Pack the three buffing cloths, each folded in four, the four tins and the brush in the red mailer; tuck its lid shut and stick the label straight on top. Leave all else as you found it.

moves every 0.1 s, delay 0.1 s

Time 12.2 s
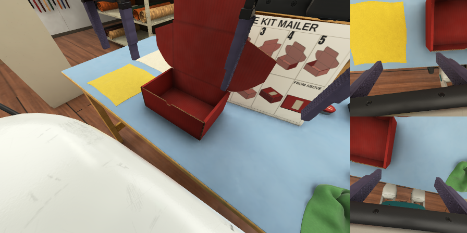C550 R538539292500600500583500444128e585484234 L454543352500600500583500444128e400488300 E534550

hold
E491499
E469498
E437496
E404494
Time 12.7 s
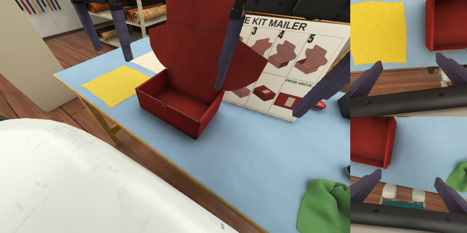C549 R531539296500600500589500454128e584484244 L440543346500600500589500454128e393488289 E528549

E378492
E363491
E361491
E373492
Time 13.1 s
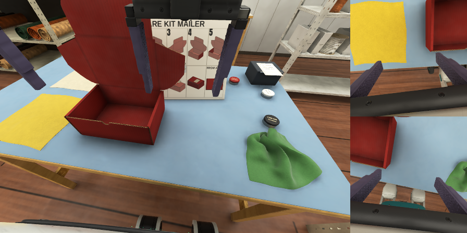C547 R490540302500600500600500508128e562485286 L386544296500600500600500508128e376489223 E496547

E398493
E433495
hold
hold
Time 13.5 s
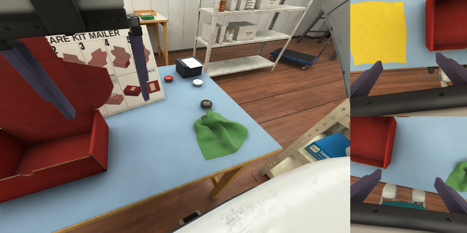C546 R464541294500600500591500543128e537485305 L369545252500600500591500543128e385489180 E475546

hold
hold
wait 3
E508499
E529495
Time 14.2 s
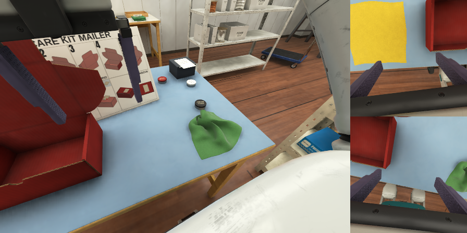C546 R463541293500600500590500544128e536485305 L368545250500600500590500544128e386489178 E474546

E559489
E591482
E619477
E639473
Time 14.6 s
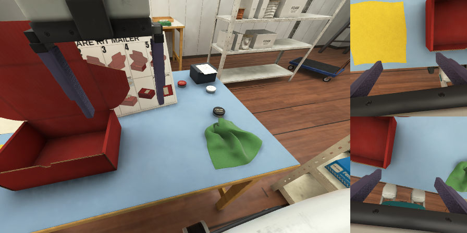C543 R482542299500600500598500518128e556487292 L379546283500600500598500518128e377490209 E490543

E649471
E649471
E638474
E617478
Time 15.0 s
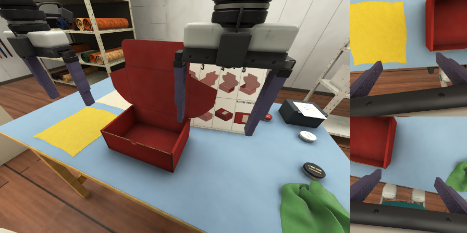C536 R529545293500600500590500456128e584490243 L437549341500600500590500456128e391494283 E526536

E588483
E553490
hold
hold
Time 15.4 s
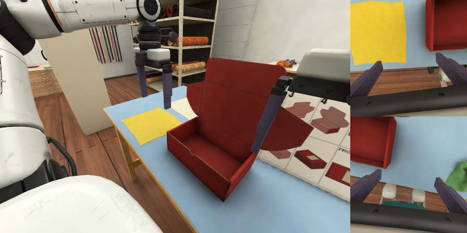C532 R552547277500600500568500427128e585491210 L484551355500600500568500427128e420495317 E548532

hold
hold
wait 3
R500497500e500497500 L500497500e500497500
R500490500e500490500 L500490500e500490500
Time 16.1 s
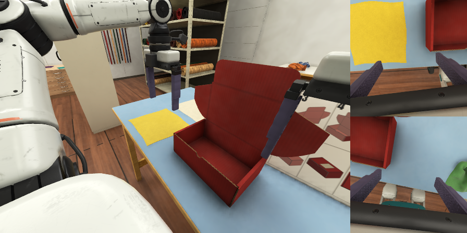C532 R553547276500600500567500425128e584491209 L486551355500600500567500425128e421495319 E549532

R500483500e500483500 L500483500e500483500
R500477500e499479500 L500477500e500479500
R500474500e499478500 L500474500e501477499
R500475500e499478500 L500476500e501477499
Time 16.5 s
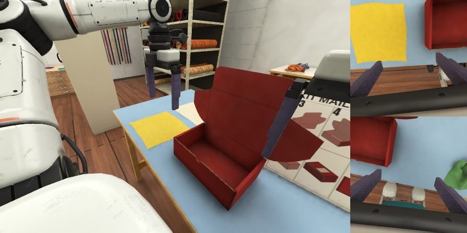C532 R553546276500600500567500425128e584490209 L486550355500600500567500425128e422494319 E549532

R500479500e500479500 L500479500e500479500
R500480500e500479500 L500479500e500480500
R500480500e500480500 L500480500e500480500
R500480500e500480500 L500480500e500480500
